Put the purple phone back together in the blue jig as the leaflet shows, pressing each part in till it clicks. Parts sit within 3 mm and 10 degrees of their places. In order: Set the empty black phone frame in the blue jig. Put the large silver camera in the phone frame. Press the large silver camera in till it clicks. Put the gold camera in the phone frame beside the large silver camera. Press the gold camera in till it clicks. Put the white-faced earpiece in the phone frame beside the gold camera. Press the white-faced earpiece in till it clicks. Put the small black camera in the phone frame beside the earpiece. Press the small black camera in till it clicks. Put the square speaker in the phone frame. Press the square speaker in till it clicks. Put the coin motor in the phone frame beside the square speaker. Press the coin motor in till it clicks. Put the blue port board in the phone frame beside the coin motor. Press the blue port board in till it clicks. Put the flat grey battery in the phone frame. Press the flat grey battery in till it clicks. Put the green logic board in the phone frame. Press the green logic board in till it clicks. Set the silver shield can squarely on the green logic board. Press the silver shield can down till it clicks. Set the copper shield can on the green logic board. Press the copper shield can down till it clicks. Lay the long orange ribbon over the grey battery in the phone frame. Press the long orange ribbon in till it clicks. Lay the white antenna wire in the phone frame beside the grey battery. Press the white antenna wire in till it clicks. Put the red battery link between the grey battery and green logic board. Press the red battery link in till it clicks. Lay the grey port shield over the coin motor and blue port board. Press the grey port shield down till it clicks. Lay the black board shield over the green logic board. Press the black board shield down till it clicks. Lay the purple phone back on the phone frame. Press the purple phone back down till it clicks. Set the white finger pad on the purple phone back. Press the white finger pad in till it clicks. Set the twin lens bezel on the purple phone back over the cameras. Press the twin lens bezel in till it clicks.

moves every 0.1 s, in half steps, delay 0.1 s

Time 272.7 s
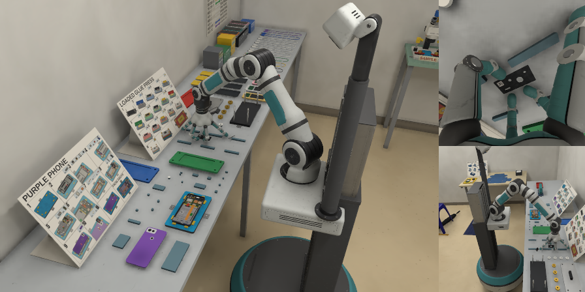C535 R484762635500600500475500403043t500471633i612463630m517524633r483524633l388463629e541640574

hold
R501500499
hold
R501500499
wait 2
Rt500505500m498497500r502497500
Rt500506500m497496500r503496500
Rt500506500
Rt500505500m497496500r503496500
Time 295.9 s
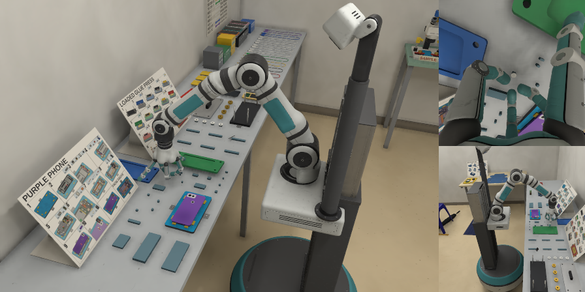C535 R451756555501600500565500424020t500482632i608465633m511515632r489514633l388463630e532632539

R505522507
R503512503
Ri503499498
Ri500501500
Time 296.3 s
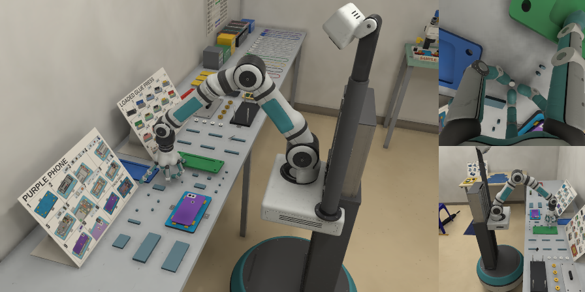C535 R452760556501600501565500424020t500482632i609464632m511515632r489514633l388463630e530634540

hold
Rt500501500i503499497m499499500r501499500
R503498500499500501500t500505500m497496500r503496500
Ri502499498
R501498501t500505500m497496500r503496500
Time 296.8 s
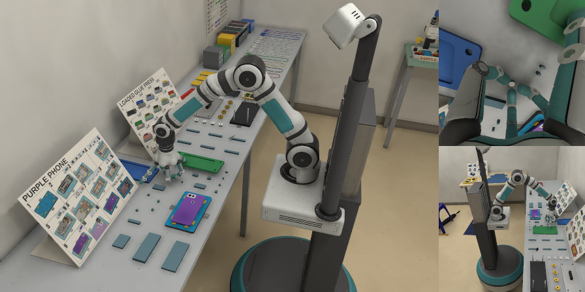C535 R452760556501600500565500424018t500483632i612464630m510514633r490514633l388463630e530634540

Rt500505500m497496500r503496500
Rt500505500m497496500r503496500
Rt500505501m497496500r503496500
Rt500505501m496496500r504495500
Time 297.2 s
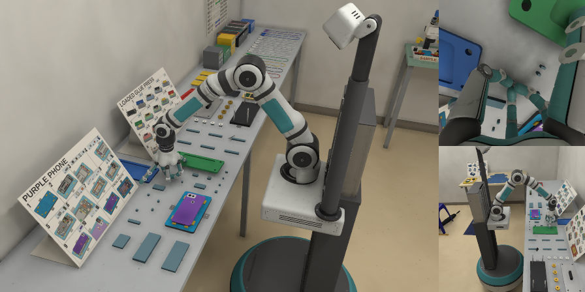C535 R452760556500600500565500424006t500490632i613463629m507509633r493509633l388463630e530634540

Rt500501498i499500501m498499498r502499498l500501500
Rt500501497i497501503l501501501
Ri495502504l502501502
Ri495502504l501500501
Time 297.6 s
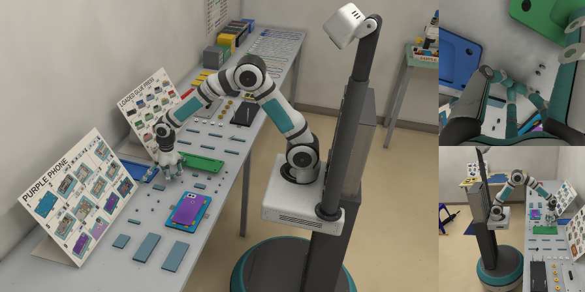C535 R452760556500600500565500424005t500490633i612463630m507509634r493508634l390465632e530634540

hold
Ri496501504
Ri497501503
Ri496501504l501500500
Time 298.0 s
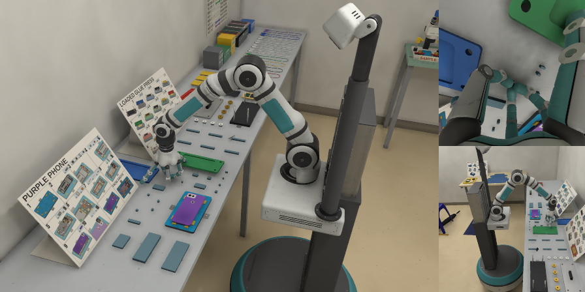C535 R452760556500600500565500424005t500490632i610464631m507509633r493509633l391465633e530634540

R501492501i498501501
R503482500
R508464491499498501500l502501502
R516450479499496501500
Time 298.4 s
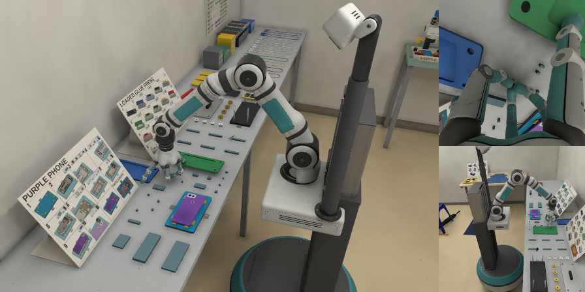C535 R452758556500600500565500424005t500490632i606465635m507509633r493509633l392465633e531633540

R532448456499492501500
R546458434500488500500
R557474414500484500500
R563488404499482499500
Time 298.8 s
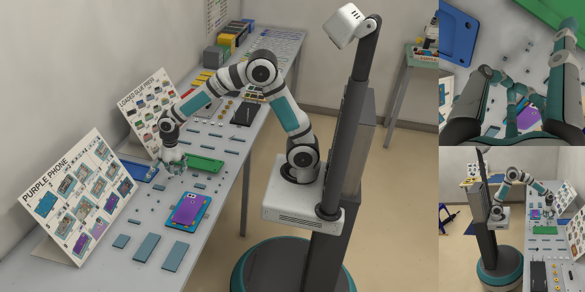C535 R458749547499600500570501428005t500490632i604466637m507509633r493509633l394466635e541627535

R568496402499482499500
R565500405500482500500
R558506418499484499500
R546512434499488499500
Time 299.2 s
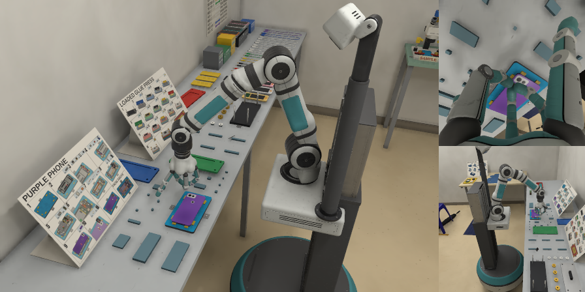C535 R472747525499600501579501439006t500490632i604466637m507509633r493509633l394466635e552621528

R529520459
R515524481499496499500
R505518494
hold
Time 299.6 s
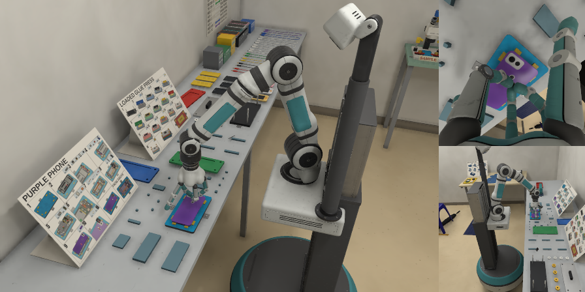C535 R479752515500600501583500444006t500490632i604466637m507509633r493509633l394466635e554621526

hold
hold
R501506501
R501516501
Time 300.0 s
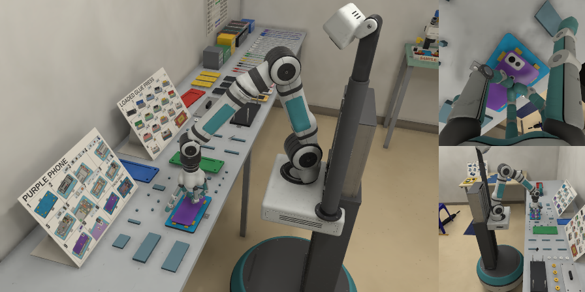C535 R479753515501600500583500444006t500490632i604466637m507509633r493509633l394466635e553621526

R501518501
R501514501
hold
hold
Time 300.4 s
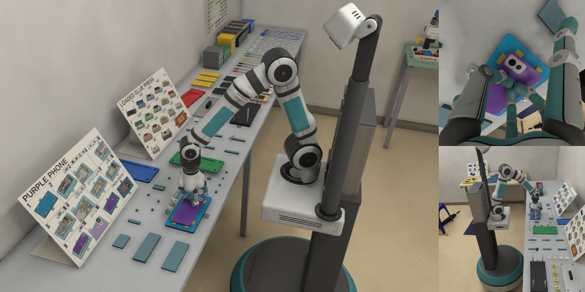C535 R479756515501600500583499444006t500490632i604466637m507509633r493509633l394466635e551622525

R503498500
hold
hold
Rl500499499
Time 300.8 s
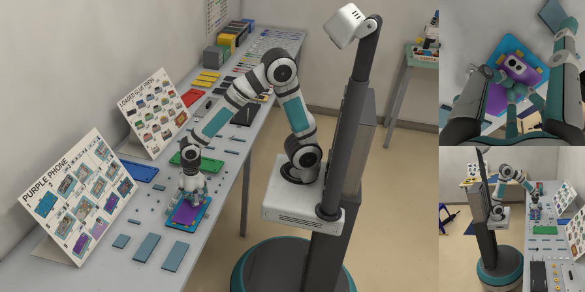C535 R479756515501600500583500444005t500490632i604466637m507509633r493509633l394466635e551622525

Rt500501499i502499498m499499499r501499499
Rt500501500i501500500m500499500r500499500l499500500
Rt500499500m500501500r500501500
Rm501501500r499501500
Rt500498500m501502500r499502500
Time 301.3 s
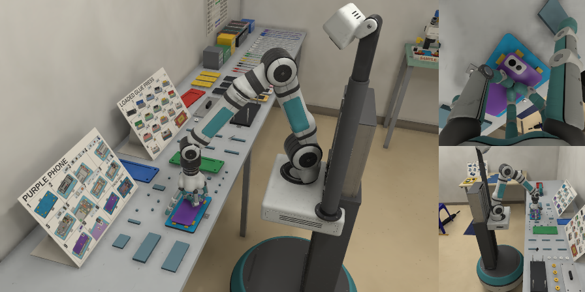C535 R479756515501600500583500444006t500490633i604467637m507509633r493508633l393466635e551622525

Rt500496500i504499497m502503500r498503500l498499498
Rt500492500i506498495m503506500r497506500l496498496
Ri506497494m503506500r497506500l495498495
Rt500495500i505498496
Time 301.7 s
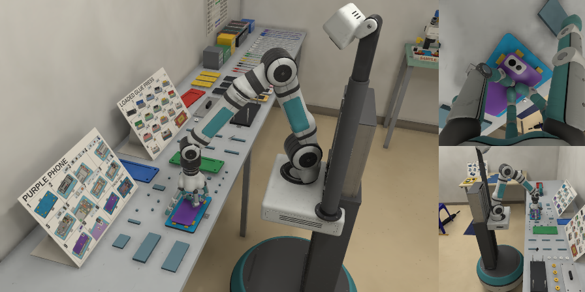C535 R479756515501600500583500444013t500486633i607466634m509512633r491511633l392465634e551622525

Rr498502500l497499497
Rt500499500
Ri503499497
hold
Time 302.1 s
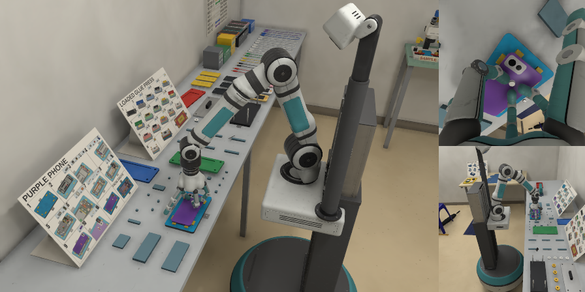C535 R479756515501600500583500444023t500481633i611464631m511516633r489515633l388464630e551622525

hold
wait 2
R506490500
R514480494499500499500
R518484489497500497500
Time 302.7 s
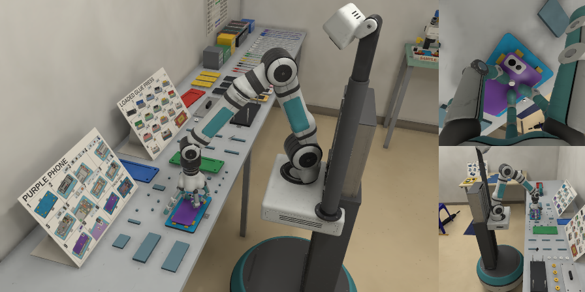C535 R480756515501600500583500444023t500481632i613463629m511516633r488515633l388464629e551622525

R519502488495500493500
R517518491494500492500
R508524497
R504524501
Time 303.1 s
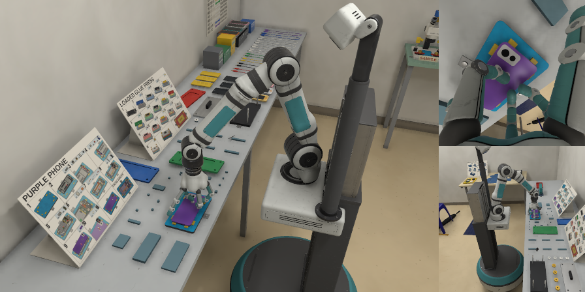C535 R483756512505600497583494444023t500481632i613463629m511516633r488515633l388464629e552622525

R504524501
R506524500t500498504
R506524500t500497505
R506510500t500496507m501500501
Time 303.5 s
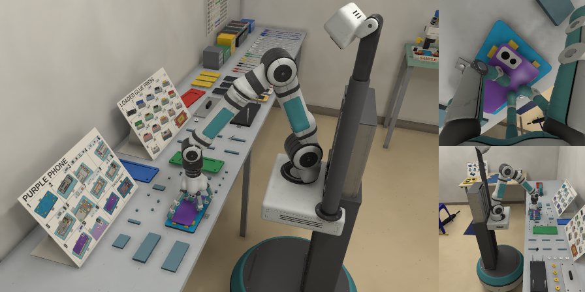C535 R483758512504600497583495444021t500483628i613463629m511516632r489515632l388464629e550622525

R507486498
R506474500t500495508m501500501r500501501
Rt500497504
R503492503t500501499
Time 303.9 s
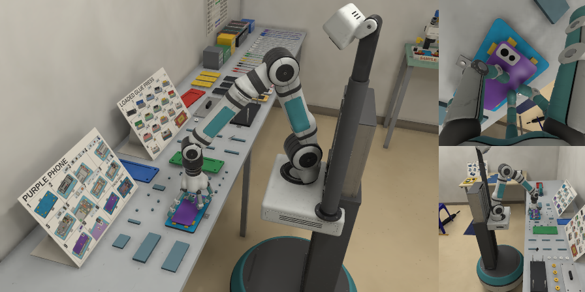C535 R483755512505600497583494444024t500479635i613463629m512516633r488516633l388464629e553622525

Rt500502497
Rt500502497
R503494511501508501500
R508486529503522503500
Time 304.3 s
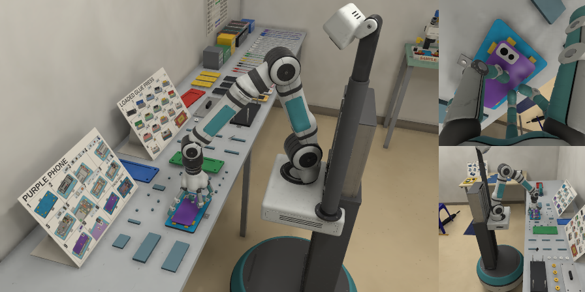C535 R484754512505600497583494444024t500480633i613463629m512516633r489516633l388464629e553621525

R517478556503540506500
R525474582504560504500
R530476601504574504500
R532482610504582501500
